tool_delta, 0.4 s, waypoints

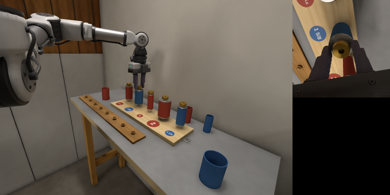R -29 193 682, 0 100 0, 73 0 69, 35. Base. Camera 327, 2 35 94, 100 -4 0

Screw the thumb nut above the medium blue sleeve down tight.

R501500501500500446500
